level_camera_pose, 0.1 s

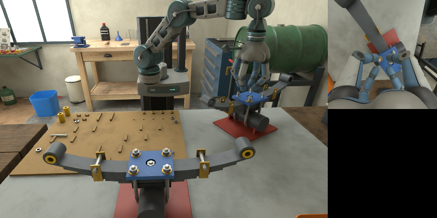R 307 276 712, 0 100 0, 72 0 69, 34, tips 0 -27 158, 27 0 158, 0 27 158, -26 0 157. Base. Camera 487, -1 46 89, 100 2 0
R577569428500600500572500569034t500500500i500500500m500500500r500500500 B500500500

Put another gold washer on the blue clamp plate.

R567570435500600500573500569035i501500500
